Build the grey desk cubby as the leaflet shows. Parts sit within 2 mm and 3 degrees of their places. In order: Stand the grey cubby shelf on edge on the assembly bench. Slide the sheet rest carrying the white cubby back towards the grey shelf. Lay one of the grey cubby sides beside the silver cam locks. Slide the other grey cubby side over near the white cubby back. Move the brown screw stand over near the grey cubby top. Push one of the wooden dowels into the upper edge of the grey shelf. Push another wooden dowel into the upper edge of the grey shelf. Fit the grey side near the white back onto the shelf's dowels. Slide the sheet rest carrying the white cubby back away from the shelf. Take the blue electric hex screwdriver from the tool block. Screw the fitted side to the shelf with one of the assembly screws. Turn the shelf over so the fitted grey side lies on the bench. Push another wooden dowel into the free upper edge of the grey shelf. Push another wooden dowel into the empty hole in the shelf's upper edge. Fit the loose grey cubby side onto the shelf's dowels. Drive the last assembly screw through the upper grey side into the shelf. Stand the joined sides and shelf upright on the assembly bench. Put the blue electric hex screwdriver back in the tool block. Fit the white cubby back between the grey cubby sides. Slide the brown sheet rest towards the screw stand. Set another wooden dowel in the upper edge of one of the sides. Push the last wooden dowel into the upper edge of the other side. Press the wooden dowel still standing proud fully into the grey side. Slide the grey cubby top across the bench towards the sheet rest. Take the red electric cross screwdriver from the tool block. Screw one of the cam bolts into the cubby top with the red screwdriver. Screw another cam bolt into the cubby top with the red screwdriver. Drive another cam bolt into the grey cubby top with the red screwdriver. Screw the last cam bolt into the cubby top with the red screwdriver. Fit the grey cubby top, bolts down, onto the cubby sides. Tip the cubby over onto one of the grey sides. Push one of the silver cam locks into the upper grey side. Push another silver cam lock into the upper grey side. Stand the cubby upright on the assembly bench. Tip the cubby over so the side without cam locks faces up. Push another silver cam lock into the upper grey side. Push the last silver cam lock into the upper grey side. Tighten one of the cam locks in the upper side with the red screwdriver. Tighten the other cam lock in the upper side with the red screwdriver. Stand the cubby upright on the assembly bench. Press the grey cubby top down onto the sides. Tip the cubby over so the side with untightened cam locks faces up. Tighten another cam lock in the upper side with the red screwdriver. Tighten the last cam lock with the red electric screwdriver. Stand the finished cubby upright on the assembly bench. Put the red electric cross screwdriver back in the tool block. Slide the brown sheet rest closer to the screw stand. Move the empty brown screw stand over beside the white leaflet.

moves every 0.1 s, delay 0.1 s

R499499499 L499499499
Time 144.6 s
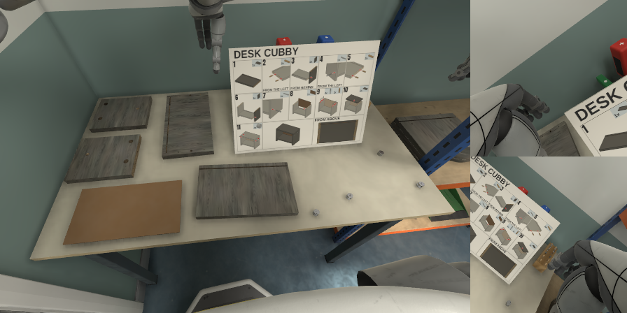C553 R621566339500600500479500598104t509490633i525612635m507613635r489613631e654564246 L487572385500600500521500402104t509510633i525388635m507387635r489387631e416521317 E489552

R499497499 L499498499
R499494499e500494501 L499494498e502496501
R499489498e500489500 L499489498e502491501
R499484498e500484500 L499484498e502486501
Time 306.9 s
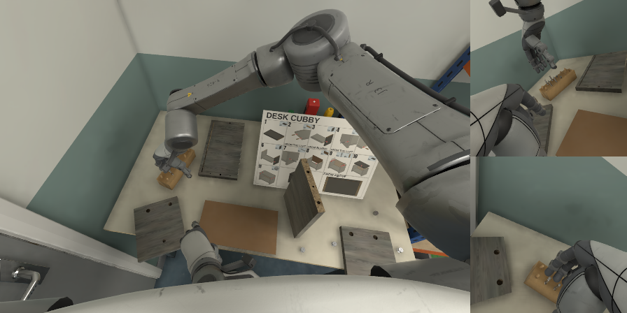C556 R452657338519598491413521544076t511505634i525597636m506597635r489598631e536555343 L481662285507597524566514426074t509510633i516388634m507453581r489457571e432641199 E495556

B431485492
B429485491
B429485491
B431485492
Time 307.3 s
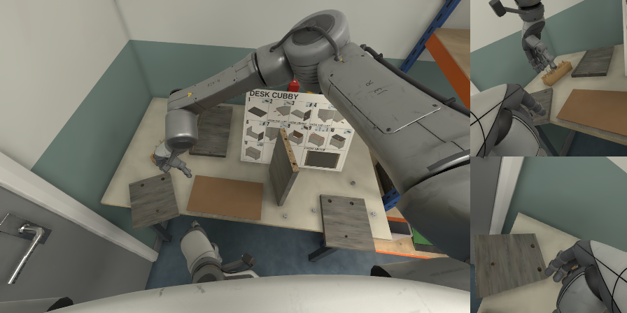C556 R452657339518598491413521544076t511505634i525597636m506597635r489598631e536555344 L481662286507597525566514426074t509510633i516388634m507453581r489457571e432641200 E495556

B435486493
B438487493
B444488493
B452489494
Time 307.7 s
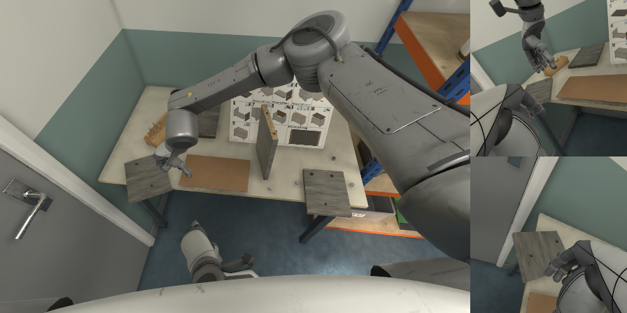C556 R452657339518598491413520544076t511505634i525597636m506597635r489598631e536555344 L481662286507597525566514426074t509510633i516388634m507453581r489457571e432641201 E495556

B460491495
B468493496
B477495498
B487497499
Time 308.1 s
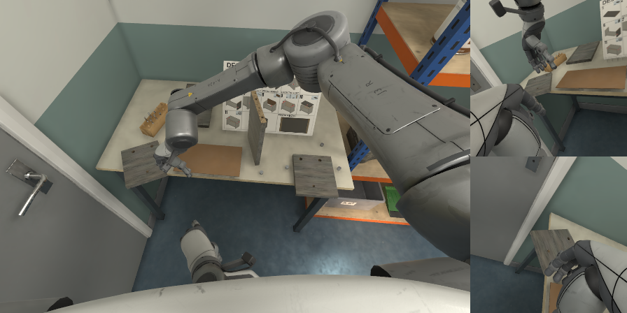C556 R452657339518598491413520544076t511505634i525597636m506597635r489598631e537555342 L481662287507597525566514426074t509510633i516388634m507453581r489457571e432641199 E495556

hold
hold
hold
hold
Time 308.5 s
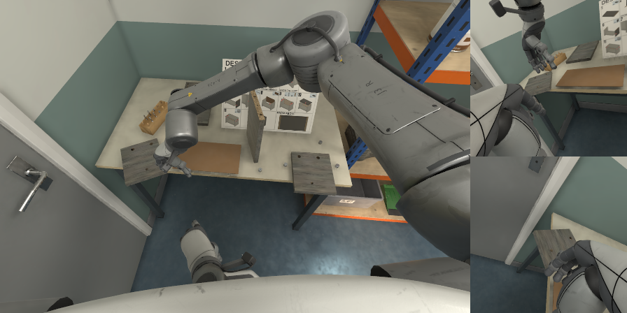C556 R452657339518598491413521544076t511505634i525597636m506597635r489598631e538555340 L481662286507597524566514426074t509510633i516388634m507453581r489457571e433641197 E495556

hold
R506493496496503501500t500503500m500499500r500499500 Lt500498501i500505501
R512489496490506501500t501506501i500496500m500495500r500496500 Lt501494501i500509501
R517487496486508502500t501509501i500492500m500492500r499492500 Lt502491501i500511501
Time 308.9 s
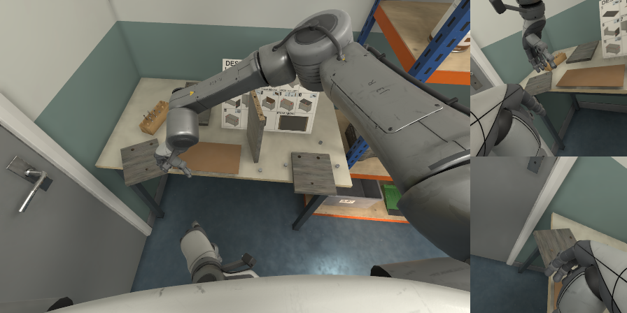C556 R454655338518598487414522546074t511506634i525597636m506596635r489597631e539555341 L481662286507597525566514426071t509510633i516391635m507453581r489457571e433641197 E495556

R519485495484510502500t502510500i500490500m500490500r499490500 Lt502490500i500511500
R520484494483510503500t502510500i500489500m500489500r500489500 Lt501493500i500510500
R520483494482510503500t500504500i499497500m500498500r500494500 Li500510500
R520484493482510502500t501518497i499490499m500494499r500495500 Lt501498499i500510500
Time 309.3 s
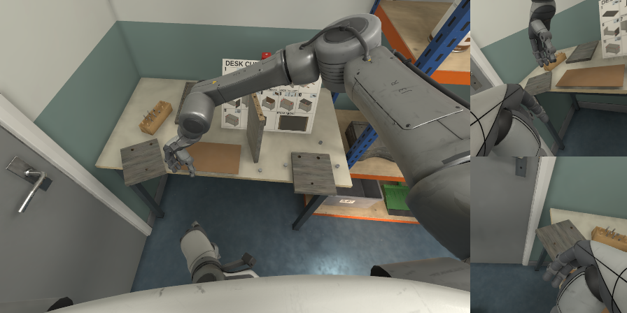C556 R460649335511592463419530551050t513518634i525585636m506584635r489585632e551557342 L481662286507597525566514426053t511498635i516405635m507453581r489457571e433641197 E495556

R519484493483510502500t500499500i500498500m500498500r500498500 L499500501t501494500i500511500
R520485493483510502500t500501500i500498500m500499500 L492501514499504502500t502491500i500511500
R520485494482510502500t499494501m500500501 L483501527499508504500t502490500i500511500
R520485494482510502500 L476502539498511506500t502490500i500511500e474506537
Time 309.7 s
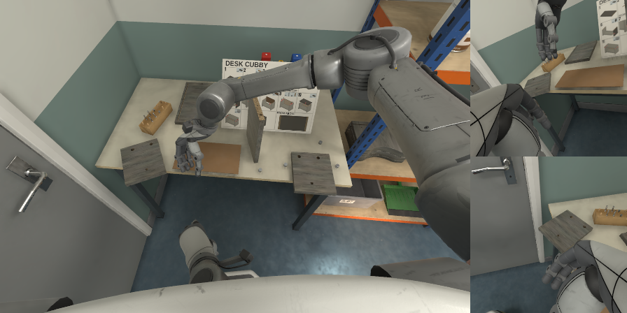C556 R468642332502581441426541553044t514521634i525581635m506582635r489583632e565561342 L479663290506597523563515423039t512491634i516419635m507453581r489457571e432642199 E495556

R519485494482510502500m500499500 L472503545498513507500t502490500i500511500e468505544
R519485493483511502500t500499500 L471503548498514507500t502491500e466502546
R520486492483510502500 L471503548499514507500t501492500i500505500e465498544
R520485491483510502500 L471502547499514508500t501491500i500504500e464494544
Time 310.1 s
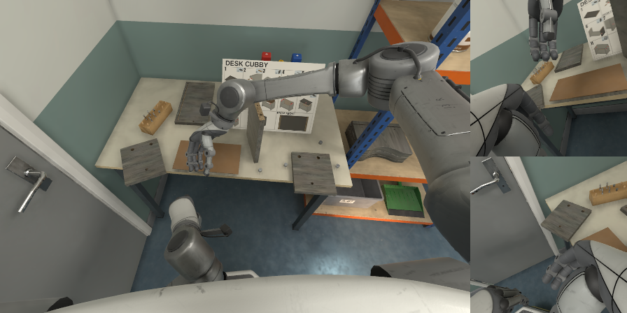C556 R476635329489564424433552553045t514520634i525581635m506581635r489583632e579566338 L467664308501598519546517413022t514480634i517431636m507453581r489457571e420643215 E495556

R520485491482510502500 L471502548498514508500t502490500e464490544
R520485492482510502500 L470503549498514507500t502489500e464487543
R520486492482510503500 L470503548498514507500t501491498i502510497m500500498r500500499e465483541
R519487492483510503500 L470503547499514507500t500501500i500500499m499500500r500500501e466481540
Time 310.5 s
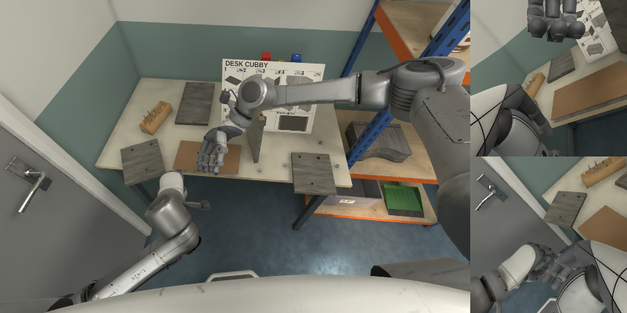C556 R483628326476543413438563548045t514520634i525581635m506581635r489583632e591570334 L455666328494598517526518405008t516468634i517434636m507453581r489457571e405640232 E495556

R519487492483510502500 L471502548499514507500t500500501i500498500e468478540
R517490493482509502500 L471501547498512507500t500497500i500501500r500500501e473478538
R515493494482509503500 L470498547499510506500t502479493i503519493m500500497r500499497e477477537
R513499496482509504500 L469496547499508505500t500498500i499498501m501500500r500500499
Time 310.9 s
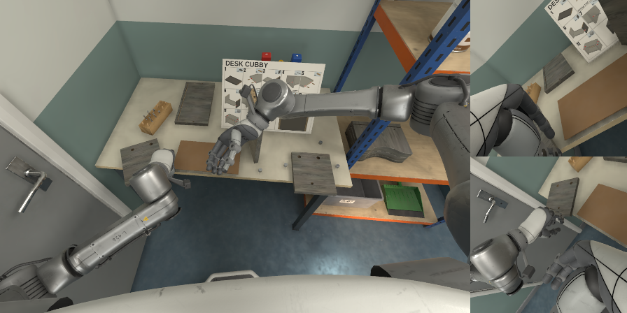C556 R490623323462520410442572540045t514520634i525581635m506581635r489583632e602574328 L442667348487598515506516402003t516465634i518438634m506453581r489457572e392631248 E495556

R512502498482508504500 L469493546499506505500
R510504499481507504500 L469491546500505505500m500500501
R509506499481507504500 L469491546500505505500r500500501
R508507500482508504500 L470494546499506506500e492476535
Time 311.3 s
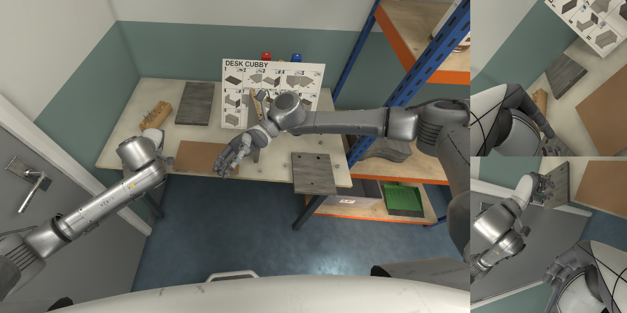C556 R494623323452494413443577527045t514520634i525581635m506581635r489583632e608582321 L429664367481597515496515401004t516464634i517435636m507453580r489457571e385622262 E495556

R508507500482508504500 L471498547499508507500e495475536
R508507499482508504500 L473503548498510508500e500476537
R508507499482507504500 L474507548498511508500e505477538
R508506499482507504500 L475509547498512509500
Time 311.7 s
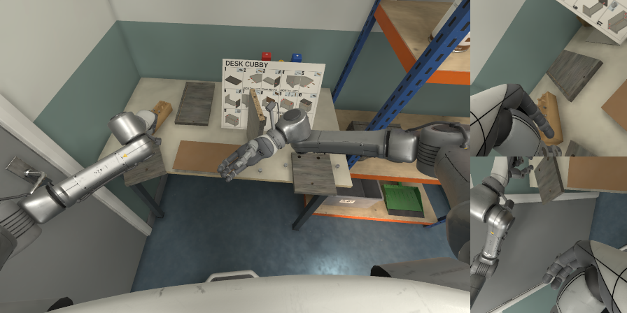C556 R497625323443470423441579513045t514520634i525581635m506581635r489583632e611592314 L417664388473595515483510402005t516465634i517435636m507453580r489457571e383612276 E495556

R508506499482508504500e504517484 L476510546497513509500
R508506499482508504500 L479510541497512508500
R508506498482508504500 L482508535498510507500
R507506498482508504500 L487506526499508505500
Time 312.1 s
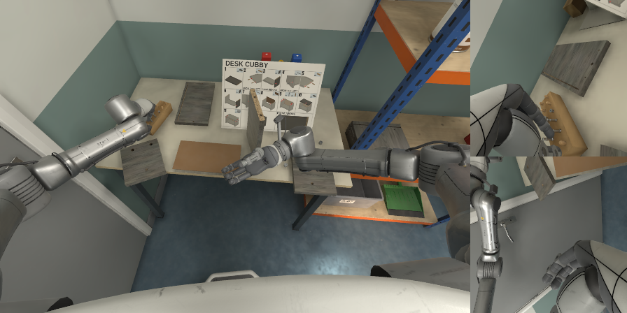C556 R500627324438449440437578499045t514520634i525581635m506581635r489583632e613599306 L407668406465592516466503406005t516465634i517435636m507453580r489457571e387603291 E495556

R507505498482508504500 L490504518500506504500
R507505498482507504500 L495502508
R507505498482507504500 L498500502500501501500
R507505498482508504500e504513482
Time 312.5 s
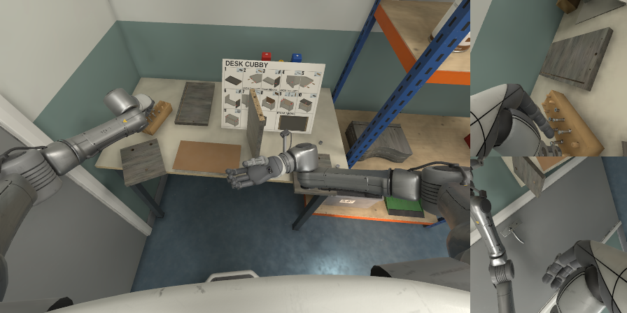C556 R503629325436433463432572486045t514520634i525581635m506581635r489583632e616606298 L403670413462591518459500409005t516465634i517435636m507453580r489457571e392599299 E495556

R507505498482508504500e504512482
R507505498482508504500e504512480
R507504498482508504500e503512479
R506504497482507504500e504511479
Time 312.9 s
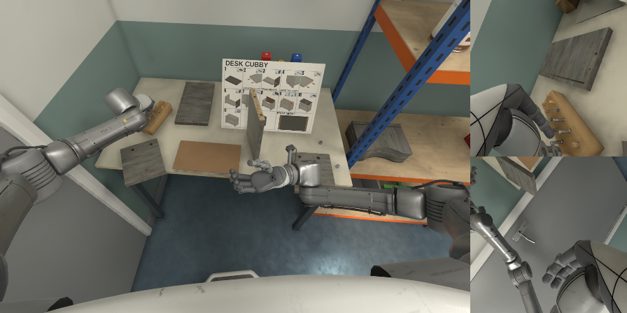C556 R506631326437423489426564477045t514520634i525581635m506581635r489583632e618611290 L403670413462591517459500409005t516465634i517435636m507453580r489457571e393599299 E495556

R506504497482507504500e504511478
R506504497482508504500e504510477
R507504498482508504500
R507504498482508504500
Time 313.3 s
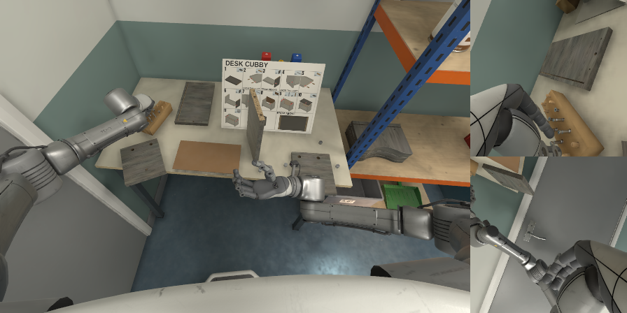C556 R509632327442420516420552470045t514520634i525581635m506581635r489583632e620615280 L403670413462591517459500409005t516465634i517435636m507453580r489457571e393599299 E495556

R506504499482508504500
R506506502482508504500
R506509505481507504500
R506512509481507503500e499506487
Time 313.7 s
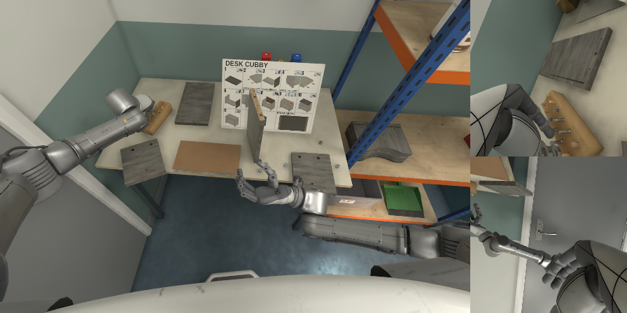C556 R512635329449425542414540467045t514520634i525581635m506581635r489583632e622619270 L403670414462591517459500409005t516465634i517435636m507453580r489457571e393599300 E495556

R507514513482507502500
R507516516482507502500
R507518518481507502500
R507519518481507502500
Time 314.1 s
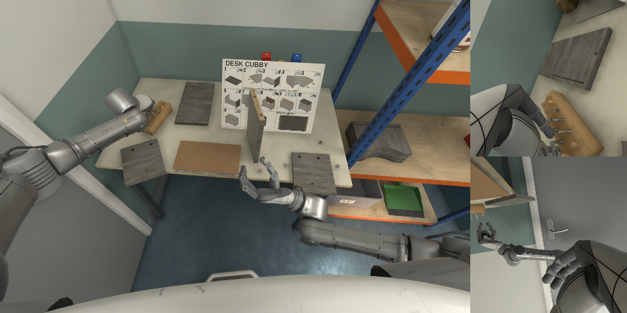C556 R515642336457438565410528466045t514520634i525581635m506581635r489583632e621621264 L403670414462591517459500409005t516465634i517435636m507453580r489457571e393599300 E495556

R507518518481507502500
R507517518481507502500
R507517519481507502500e496505495
R507518519481507502500e495505496
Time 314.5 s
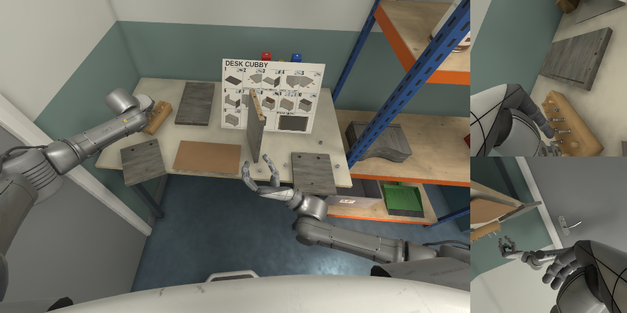C556 R518651345465457583406516469045t514520634i525581635m506581635r489583632e620624260 L403670414462591517459500409005t516465634i517435636m507453580r489457571e393599300 E495556

R507518519481507502500
R507517518481507502500
R507516518482507502500
R506514516484506502500
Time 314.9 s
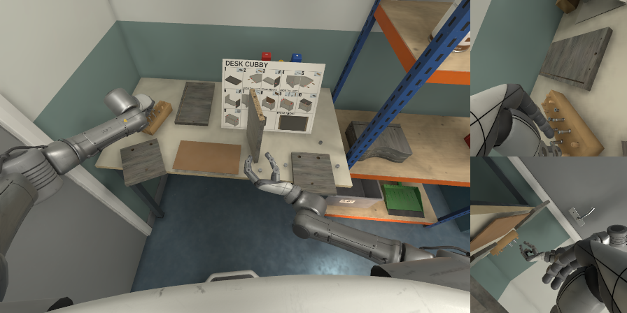C556 R521659354475480595403506476045t514520634i525581635m506581635r489583632e617627258 L403670414462591517459500409005t516465634i517435636m507453580r489457571e393599300 E495556

R506512515486505501500
R504509512489504501500
R503507508491503501500
hold
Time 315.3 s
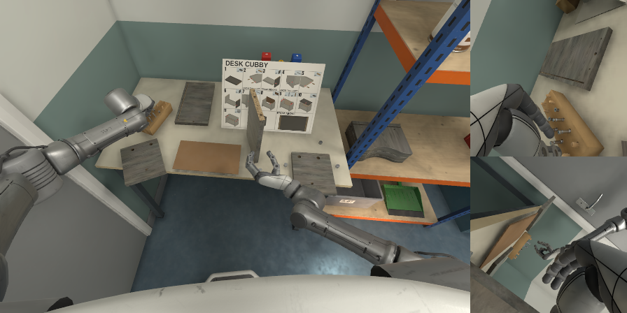C556 R523665360481497598402500481045t514520634i525581635m506581635r489583632e613630254 L403670414462591517459500409005t516465634i517435636m507453580r489457571e393599300 E495556

R501500501
hold
hold
hold
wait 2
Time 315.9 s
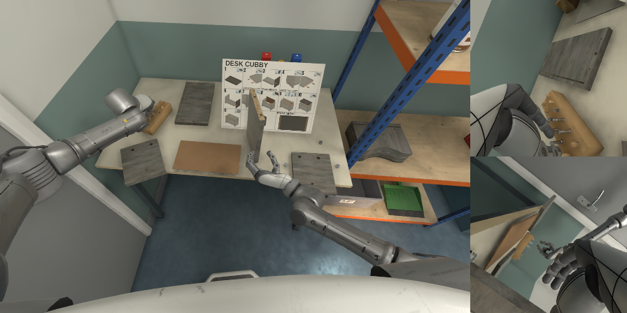C556 R524666361482500598402500482045t514520634i525581635m506581635r489583632e612631253 L403670414462591517459500409005t516465634i517435636m507453580r489457571e393599300 E495556

L501499499
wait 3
R497499512 L499509499
R495498526499500499500 L498519500
R493498535 L498522500
R493499536e490497537 L499516501
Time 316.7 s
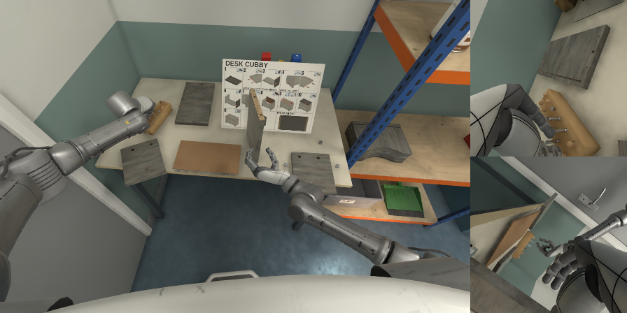C556 R523666366482500598402500482045t514520634i525581635m506581635r489583632e610632258 L402674414462591517459500409005t516465634i517435636m507453580r489457571e396601301 E495556

R494499536e491494540 L500511499
R495498534e491493538 L500508498
R495498528e491493533 L500508498
R495499522e492493527 L500507498500501500500
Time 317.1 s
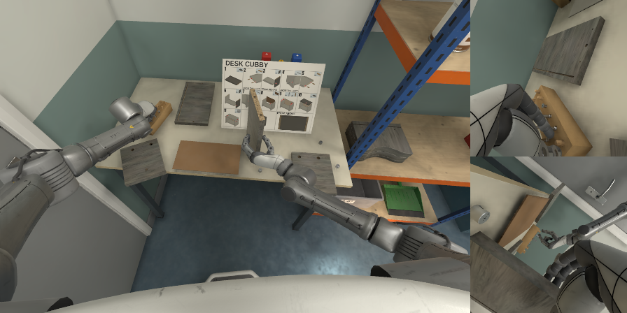C556 R520666381482500598402500482045t514520634i525581635m506581635r489583632e606630272 L402680414462591517459500409005t516465634i517435636m507453580r489457571e399603301 E495556

R497499517e493494521 L500504499
R498499512e494495516
R499499506e496497510
Re498499506 Li500498500
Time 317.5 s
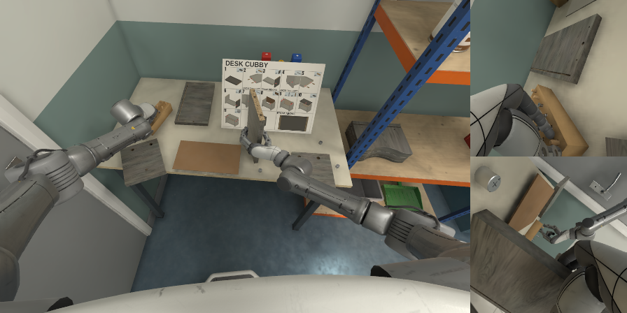C556 R518666389482500598402500482045t514520634i525581635m506581635r489583632e603628280 L402682414462591518458500409004t516465634i517435635m507453580r489457571e401604302 E495556

R500499499
hold
Li500498501
Li500497501
